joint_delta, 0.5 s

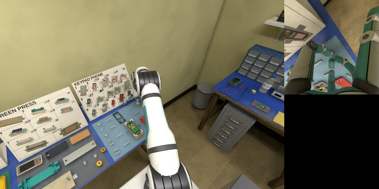R joints 27 64 63 0 53 152, 668 -310 20, 0 0 -100, -100 -1 0, 16, tips 0 -16 132, 112 -36 130, 9 13 132, -9 13 133, -113 -37 129. Torso joints 740. Base. Camera 10 135 850, 58 -43 -69, -60 -80 0

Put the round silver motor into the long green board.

R500514496500489500501t500500500i501499499m500500500r500500499l500500501
